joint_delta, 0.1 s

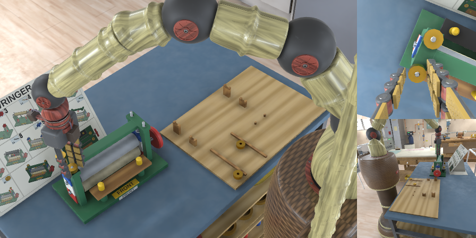R joints -35 39 26 66 0 49 -167, 609 412 1051, 1 0 -100, 39 -92 0, 36. Torso joints 407. Base. Camera -245 782 2110, 52 -47 -71, -70 -71 -4

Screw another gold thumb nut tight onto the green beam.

R500502499498500502507483 B500500500
